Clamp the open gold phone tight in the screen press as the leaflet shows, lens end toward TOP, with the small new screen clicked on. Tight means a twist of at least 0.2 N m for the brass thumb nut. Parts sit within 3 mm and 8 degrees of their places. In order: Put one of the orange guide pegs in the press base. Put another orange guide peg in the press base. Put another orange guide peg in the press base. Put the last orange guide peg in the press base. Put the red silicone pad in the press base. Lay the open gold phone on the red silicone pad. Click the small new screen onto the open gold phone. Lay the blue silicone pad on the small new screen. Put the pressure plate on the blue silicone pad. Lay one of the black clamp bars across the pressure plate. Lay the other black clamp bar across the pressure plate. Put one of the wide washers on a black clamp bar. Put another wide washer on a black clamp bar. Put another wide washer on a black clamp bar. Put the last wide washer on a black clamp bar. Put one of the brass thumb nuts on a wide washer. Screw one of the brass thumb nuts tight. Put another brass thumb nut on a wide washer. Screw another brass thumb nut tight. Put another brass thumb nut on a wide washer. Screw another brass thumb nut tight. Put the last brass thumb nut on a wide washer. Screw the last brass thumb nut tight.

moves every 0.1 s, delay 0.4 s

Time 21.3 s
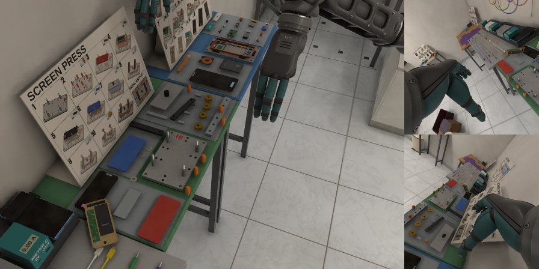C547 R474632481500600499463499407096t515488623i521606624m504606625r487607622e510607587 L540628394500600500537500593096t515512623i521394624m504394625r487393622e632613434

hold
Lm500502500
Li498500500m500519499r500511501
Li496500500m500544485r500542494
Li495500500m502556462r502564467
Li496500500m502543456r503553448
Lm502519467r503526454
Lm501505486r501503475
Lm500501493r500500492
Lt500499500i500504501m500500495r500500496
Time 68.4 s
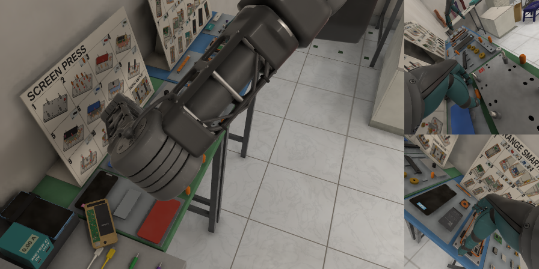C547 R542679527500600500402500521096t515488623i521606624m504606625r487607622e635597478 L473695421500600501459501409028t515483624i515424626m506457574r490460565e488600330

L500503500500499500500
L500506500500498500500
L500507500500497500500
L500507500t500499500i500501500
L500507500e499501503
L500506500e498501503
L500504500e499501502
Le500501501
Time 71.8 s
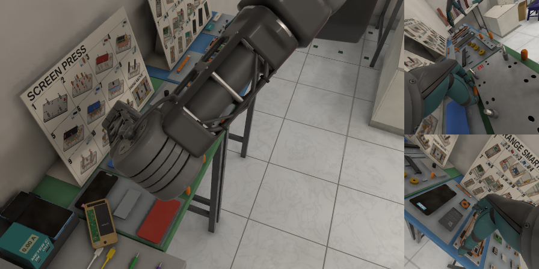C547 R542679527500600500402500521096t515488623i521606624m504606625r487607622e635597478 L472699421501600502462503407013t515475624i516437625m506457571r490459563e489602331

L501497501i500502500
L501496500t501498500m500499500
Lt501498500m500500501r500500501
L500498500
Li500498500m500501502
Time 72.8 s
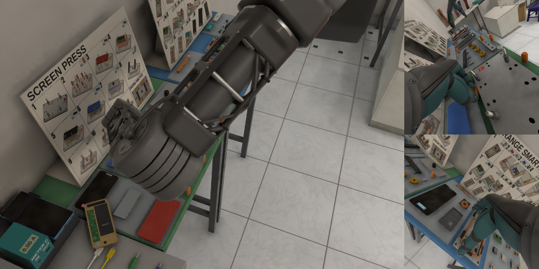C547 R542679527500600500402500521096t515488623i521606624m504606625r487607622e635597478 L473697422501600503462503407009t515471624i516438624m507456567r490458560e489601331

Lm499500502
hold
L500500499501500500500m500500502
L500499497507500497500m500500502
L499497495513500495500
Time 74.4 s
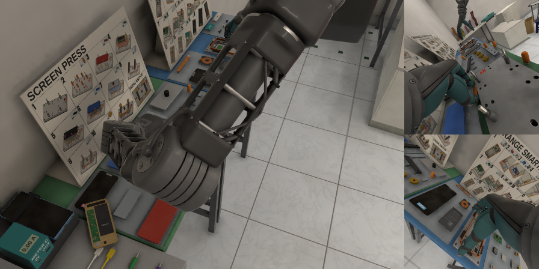C547 R542679527500600500402500521096t515488623i521606624m504606625r487607622e635597478 L474698423509597523463524410014t515474625i515433625m506457574r490460566e495606329

L506500512
L506500513
L505500513
L504500512
L504500511
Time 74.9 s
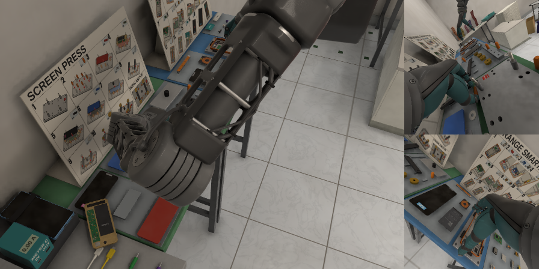C547 R542679527500600500402500521096t515488623i521606624m504606625r487607622e635597478 L477698429509597523463524410014t515474625i515433625m506457574r490460566e493607332

L505500509
L504499508
L502496504498499500500
L499491501495497501500
L499487499491494502500
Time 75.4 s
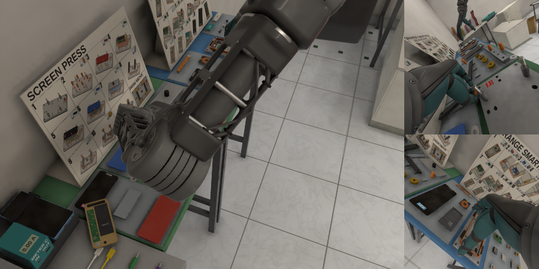C547 R542679527500600500402500521096t515488623i521606624m504606625r487607622e635597478 L479698436509597523463524410014t515474625i515433625m506457574r490460566e492609336

L501484501489492503500e480476499
L502483502488491504500
L501484503488491504500
L501489502491493503500
L501494501
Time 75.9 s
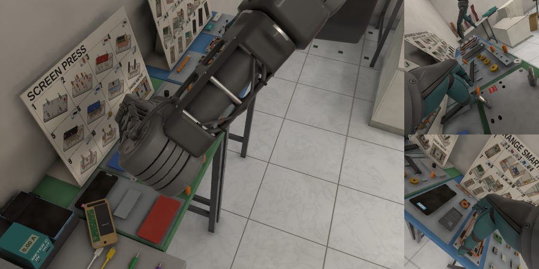C547 R542679527500600500402500521096t515488623i521606624m504606625r487607622e635597478 L480695438506598516467517407014t515474625i515433625m506457574r490460566e488606336

L500497500498499500500
hold
hold
hold
hold
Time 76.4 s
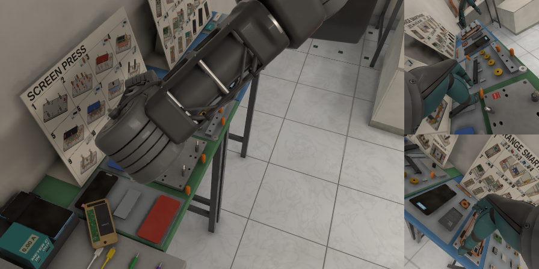C547 R542679527500600500402500521096t515488623i521606624m504606625r487607622e635598478 L480689438500600500478500402014t515474625i515433625m506457574r490460566e482599336

Lt500501500i500498500
Lt500509501i500492501
Lt500520502i499478502
Lt500531500i499473501
Lt500527498i500476498
Li501488498
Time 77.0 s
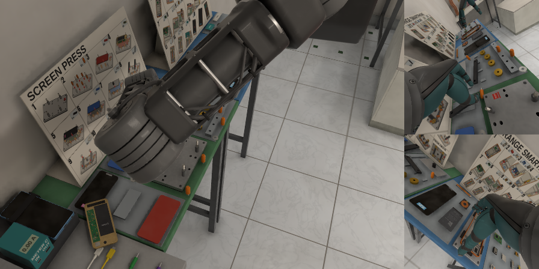C547 R542679527500600500402500521096t515488623i521606624m504606625r487607622e635597478 L480688438500600499478499402015t515475625i515432625m506457574r490460566e482599337

Lt500510497i501489497
Li501493498
hold
hold
Li500499500
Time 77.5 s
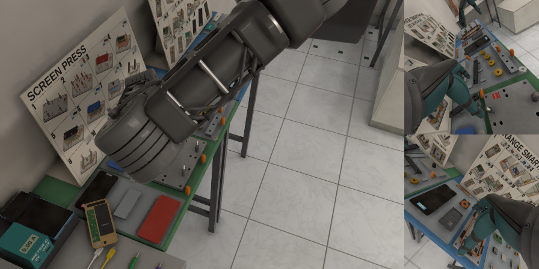C547 R542679527500600500402500521096t515488623i521606624m504606625r487607622e635598478 L480688438500600499478499402064t515508624i515401625m506456574r490460566e482599337

hold
hold
L500485500
L501473500500498500500t500489502i500506502
L500476500501489501500t500483500i499512502
L501490500501478501500t500483497
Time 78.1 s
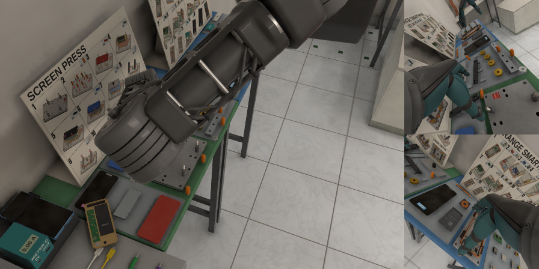C547 R542679527500600500402500521096t515488623i521606624m504606625r487607622e635598478 L480688438500600499478499402072t515512623i515394624m506456574r490460566e482599337

L503501500502471501500t500487492i500511498
L502506501503469501500t501488484i500509492
L501509500503468501500t501491486i501511487
L501510501503468502500t501489490i501511484
L502510501503468502500t500489496i501511489
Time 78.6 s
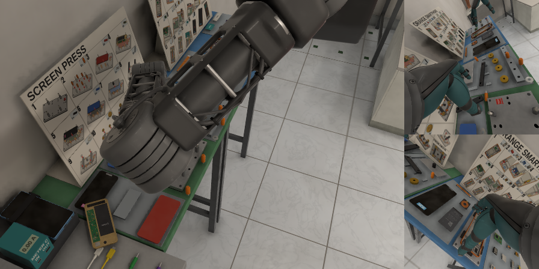C547 R542679527500600500402500521096t515488623i521606624m504606625r487607622e635598478 L480680438499600500499500400049t515495622i515406626m506456574r490460566e485598332

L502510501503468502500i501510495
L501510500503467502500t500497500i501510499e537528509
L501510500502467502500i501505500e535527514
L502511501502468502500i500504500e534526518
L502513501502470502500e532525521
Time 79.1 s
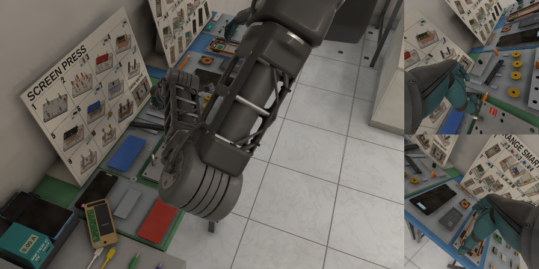C547 R542679527500600500402500521096t515488623i521606624m504606625r487607622e635598478 L481685438495600504552506415023t516478607i516424608m506456574r490460566e503612328

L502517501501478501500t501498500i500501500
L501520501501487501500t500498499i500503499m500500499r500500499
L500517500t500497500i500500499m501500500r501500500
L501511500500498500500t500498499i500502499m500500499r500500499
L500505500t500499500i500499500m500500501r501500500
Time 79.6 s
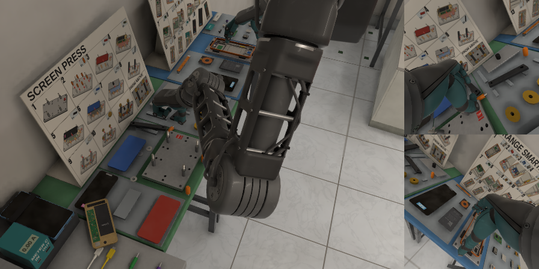C547 R542679527500600500402500521096t515488623i521606624m504606625r487607622e635597478 L481690438490599504589511455017t516477607i517432608m506456574r490460566e521626335

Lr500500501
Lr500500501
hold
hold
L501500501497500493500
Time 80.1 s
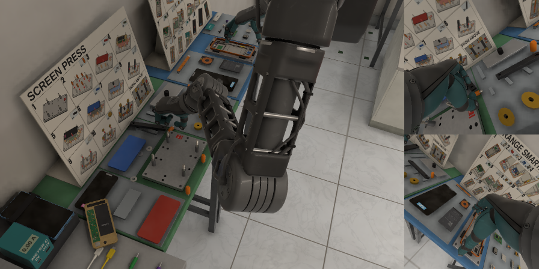C547 R542679527500600500402500521096t515488623i521606624m504606625r487607622e635597478 L481696438489599504592511462014t517474606i517433607m506457574r490460566e525629340

L501501503494500486500
L501500504492501482500
L502501503492501481500
L503501503492501482500
L501503503493500484500e483501516
L501505503496500489500
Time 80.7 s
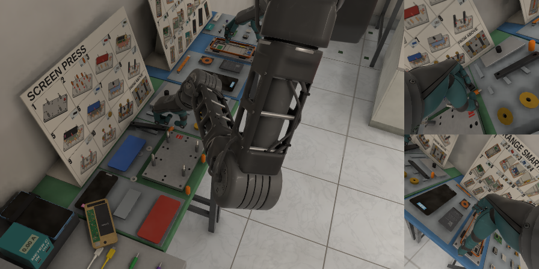C547 R542679527500600500402500521096t515488623i521606624m504606625r487607622e635597478 L482697439502600499592498462014t517474606i517432608m506457575r490460567e523630341

L500509500
L501509498
L499507497
L497503495
L497501492
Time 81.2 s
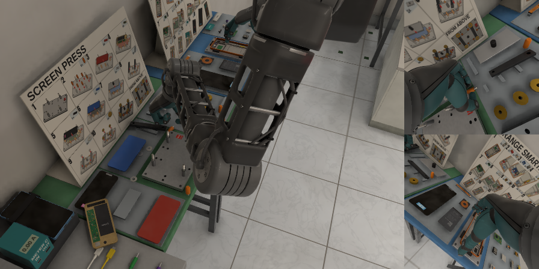C547 R542679527500600500402500521096t515488623i521606624m504606625r487607622e635597478 L484698440528595489588470463014t517474606i517432608m506457575r490460567e515631348

L497501491
L497500492
L497499493
L497498494
L499496497
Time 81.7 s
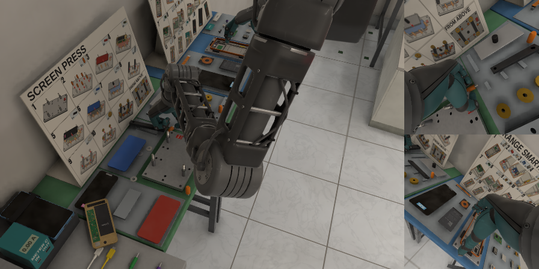C547 R542679527500600500402500521096t515488623i521606624m504606625r487607622e635597478 L483700437527595489588470463014t517474606i517433607m506457575r490460567e516630347

L501493502
L502489504
L502488505501500502500
L501492503503500508500
L501498502505500513500
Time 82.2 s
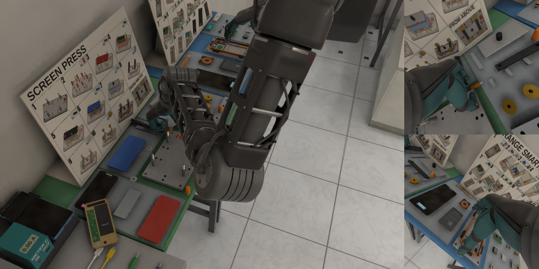C547 R542679527500600500402500521096t515488623i521606624m504606625r487607622e635597478 L482699435527595489588470463014t517474606i517432607m506457575r490460567e516629345

L501501502506500515500
L500501502507500516500
L500501502507500517500
L501502501507500516500
L501501501505500511500
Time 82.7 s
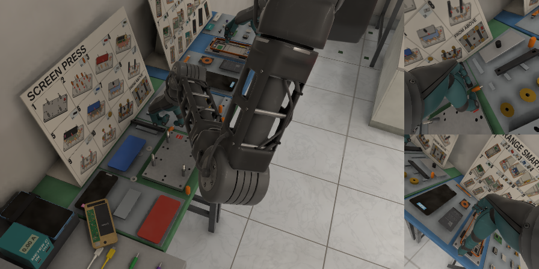C547 R542679527500600500402500521096t515488623i521606624m504606625r487607622e635597478 L482696437515599493591483462014t517474606i517432608m506457575r490460567e518629343

L501501501503500506500e503500498
hold
L500500501500500501500
hold
hold
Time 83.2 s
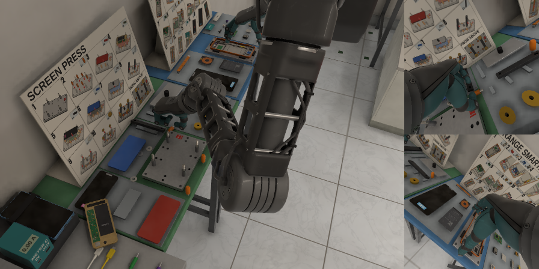C547 R542679527500600500402500521096t515488623i521606624m504606625r487607622e635597478 L481696438491600503592510461014t517474606i517432608m506457575r490460567e525629339

L499500500
hold
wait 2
L500507500
L500514500
L501516499
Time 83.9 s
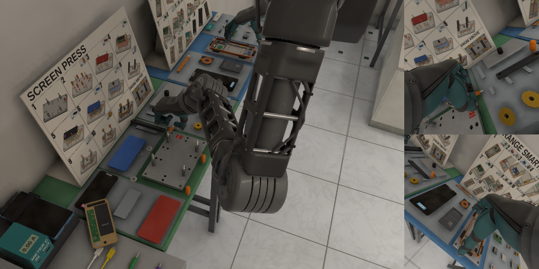C547 R542679527500600500402500521096t515488623i521606624m504606625r487607622e635597478 L481696438489599504591511461014t517474606i517432608m506457575r490460567e525629339

L501513500
L500511499500499500500
L500510500
L500506499
hold
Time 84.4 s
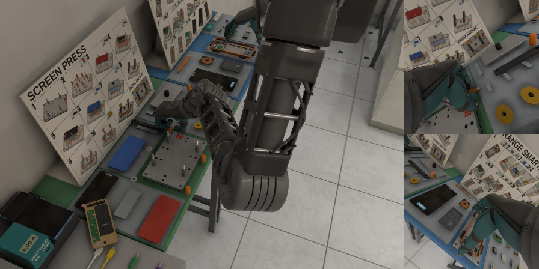C547 R542679527500600500402500521096t515488623i521606624m504606625r487607622e635597478 L481701438489599504591511461014t517474606i517432608m506457575r490460567e526630341

hold
hold
Lt500496500i500505500
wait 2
Lt500497500i501505500
hold
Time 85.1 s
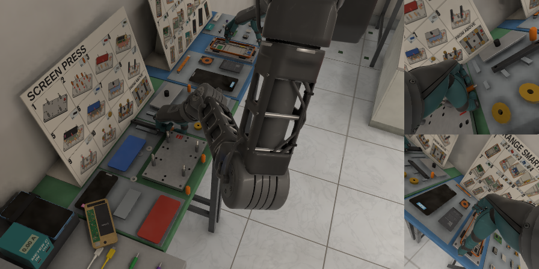C547 R542679527500600500402500521096t515488623i521606624m504606625r487607622e635597478 L481704438489599504592511462014t517473606i517432608m506457575r490460567e527631342

Lt499502500i500504500
L499501500t499504500i500504500
Li500504501
Li500504501
Li500504501
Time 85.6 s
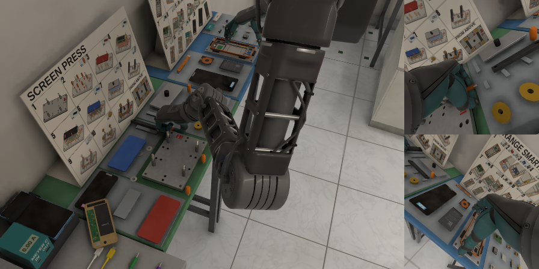C547 R542679527500600500402500521096t515488623i521606624m504606625r487607622e635597478 L481704438489599504592511462006t518469606i518439607m506457574r490460567e527631342

Li500505500
Li501505500
L502502499t499498500i500501499m500500499r500500499
Lt500496499i501502498m500500497r500500497
hold
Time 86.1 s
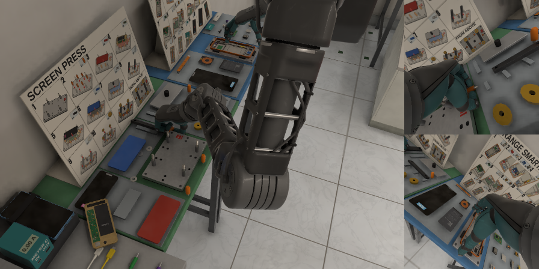C547 R542679527500600500402500521096t515488623i521606624m504606625r487607622e635597478 L481704438489599504592512462007t518472606i519444608m506457574r490460567e527631342

Lt500497499i501504498m500500497r500500497
Lm500500497r500500497
Lm500500497r500500497
Lm500500497r500500497
L500499500
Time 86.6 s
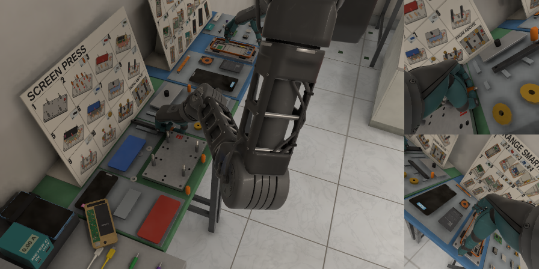C547 R542679527500600500402500521096t515488623i521606624m504606625r487607622e635597478 L481704438489599504592512462004t518470606i519445608m506457572r490460564e527631342

L500496500m500500497r500499497
L500493500i500504498
L500491499t499500500i500503499m500499498r500499499
L501491499m500499500r500499501
L501491499m500500501
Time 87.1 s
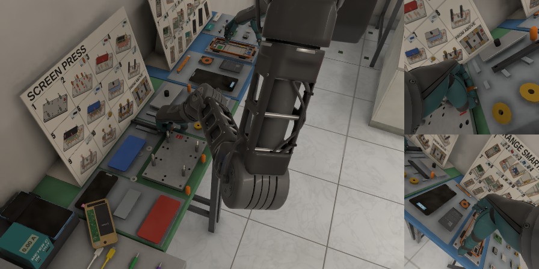C547 R542679527500600500402500521096t515488623i521606624m504606625r487607622e635597478 L481704438489599504592511462003t518469606i519445608m506457568r490460560e527631342

L500493500m500500502r500500502
L499495501t500499500i500504499
hold
hold
hold
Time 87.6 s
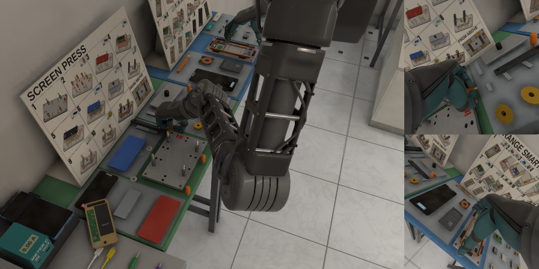C547 R542679527500600500402500521096t515488623i521606624m504606625r487607622e635597478 L481700438489599504592511462004t517470606i519446608m506456566r490458559e527630340

hold
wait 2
L503498502501495500500
L505497504501489499500e508506510
L506498505502481499500e514511518
L504499505502475499500e520513525
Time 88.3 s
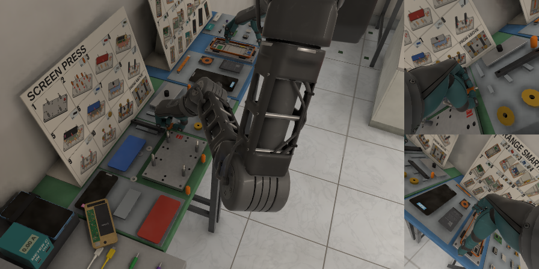C547 R542679527500600500402500521096t515488623i521606624m504606625r487607622e635597478 L481699438489599504592511462003t518470607i519447609m506456567r490459560e526630340

L505500504502471499500e524514530
L505500505502471499500e523513533
L504500505502471499500e521511534
L504500504502471499500t500498499i501504497e519509535
L504499504502471499500r500500499
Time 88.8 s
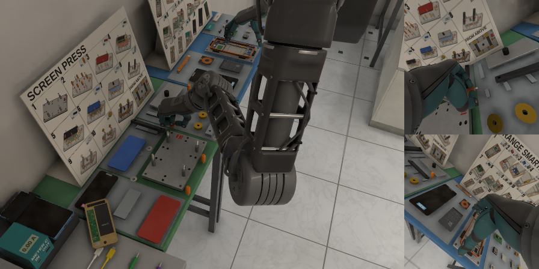C547 R542679527500600500402500521096t515488623i521606624m504606625r487607622e635597478 L483698440490599504598511486003t518470607i519447609m506456567r490459560e532634347

L505500504502471498500
L504500505502471498500
L504500505502471498500r500500501
L504499504502471499500e509500536
L504500504502471499500e500499531
